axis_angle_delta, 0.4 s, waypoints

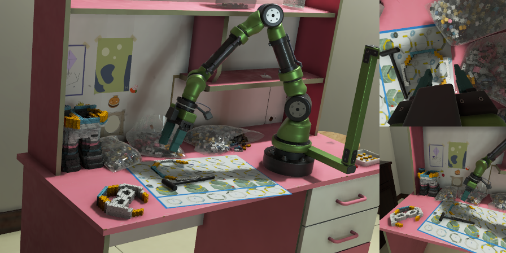R 381 -170 68, 34 -3 -94, -9 -100 0, 56. Camera 1534 1339 744, -60 -74 -31, -79 60 12

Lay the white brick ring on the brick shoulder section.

position: -0.5 -0.4 -0.1; rotation: -0.04 0.37 -0.93 0.9
